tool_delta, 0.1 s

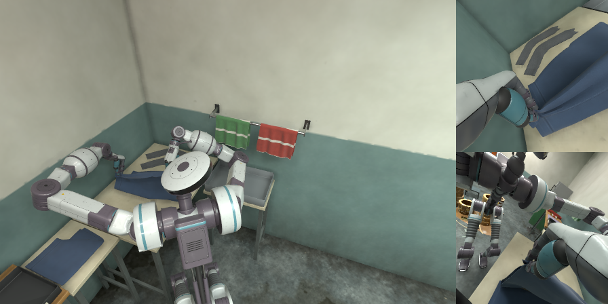R -342 1052 1208, -6 99 -15, -33 -16 -93, 0, tips 21 45 154, 31 62 155, 7 61 154. L -744 1160 1330, -7 98 -19, -26 -20 -94, 0, tips 21 -43 154, 29 -63 155, 8 -61 153. Base. Camera 2093, 0 59 80, 100 -1 0

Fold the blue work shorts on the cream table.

R501475508498500501500t505538484i497476488m500489494 L501485504495499501500t505460482i499526488m499510495 B500500500
